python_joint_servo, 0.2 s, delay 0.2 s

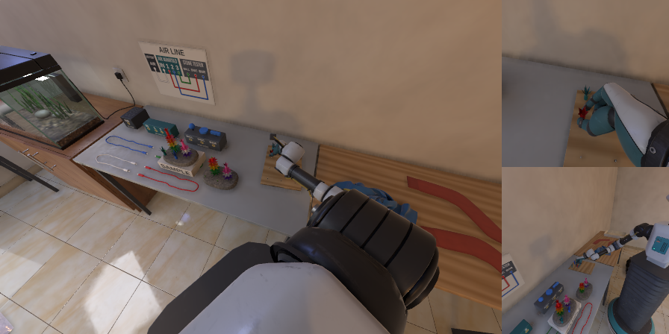R joints -7 42 87 11 -41 90, 458 -537 55, 48 22 -85, 43 -90 1, 1, tips 15 34 124, 16 57 125, 6 43 68, -10 41 60, -22 41 55. Torso joints 408. Base. Head -40 51. Camera 53 -55 705, 48 -40 -78, -64 -77 0
arm.servo_j([-0.123, 0.740, 1.519, 0.188, -0.708, 1.578])
arm.gripper.move(0.001)
arm.move_thumb(0.015, 0.034, 0.124)
arm.move_index(0.016, 0.057, 0.125)
arm.move_middle(0.006, 0.043, 0.068)
arm.move_ring(-0.010, 0.041, 0.060)
arm.move_little(-0.022, 0.041, 0.055)
torso.move(0.408)
base.move(0.000, 0.000, 0.000)
head.move(-0.691, 0.884)

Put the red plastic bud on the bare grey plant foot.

arm.servo_j([-0.075, 0.676, 1.715, 0.231, -0.871, 1.414])
arm.gripper.move(0.000)
arm.move_thumb(0.015, 0.038, 0.123)
arm.move_index(0.017, 0.053, 0.124)
arm.move_ring(-0.010, 0.042, 0.059)
arm.move_little(-0.021, 0.040, 0.055)
